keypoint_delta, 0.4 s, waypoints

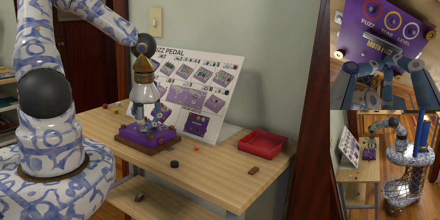R -61 371 870, 0 100 0, 70 0 -71, 10, tips 0 -10 143, 14 -1 144, -8 12 144. Base. Camera 432, 0 34 94, 100 0 0

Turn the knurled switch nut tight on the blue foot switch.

R500502500487500511513500485t500487504i508509503m490502502 B500500500
